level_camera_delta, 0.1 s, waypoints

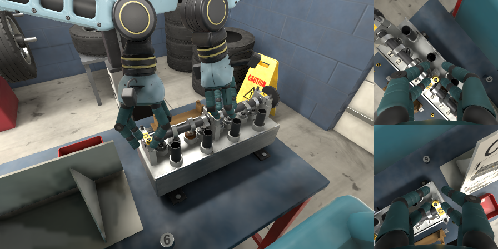R -85 305 303, 0 96 -29, -100 0 1, 20, tips 19 -18 131, 19 18 131, -19 18 131, -19 -18 131. L 93 306 402, 28 96 -7, -26 0 -97, 20, tips 19 18 131, 19 -18 131, -19 -18 131, -19 18 131. Base. Camera 509, 0 66 75, 100 0 0

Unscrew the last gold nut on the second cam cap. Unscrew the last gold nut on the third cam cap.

R494500502500548501501t500499500i500500500m500499500r500500500 L496499494500548500499t500499500i500499500m500500500r500500500 B500500500
